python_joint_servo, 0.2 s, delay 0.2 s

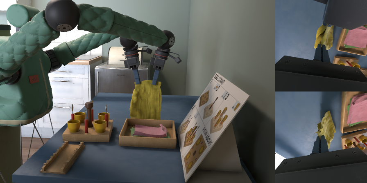R joints 121 21 -118 86 -51 86 46, 805 -34 187, -22 -2 -98, 12 -99 0, 3. L joints 120 23 -107 106 101 -78 86, 725 -43 188, 22 3 -97, 12 -99 0, 2. Torso joints 462. Base. Camera 994 -1276 419, -21 95 -22, 98 22 2
right.servo_j([2.113, 0.371, -2.064, 1.494, -0.885, 1.509, 0.803])
right.gripper.move(0.003)
left.servo_j([2.089, 0.405, -1.861, 1.855, 1.769, -1.366, 1.508])
left.gripper.move(0.002)
torso.move(0.462)
base.move(0.000, 0.000, 0.000)

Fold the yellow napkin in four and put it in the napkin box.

right.servo_j([2.087, 0.332, -2.064, 1.494, -0.889, 1.472, 0.834])
right.gripper.move(0.006)
left.servo_j([2.073, 0.456, -1.885, 1.906, 1.733, -1.345, 1.510])
left.gripper.move(0.000)
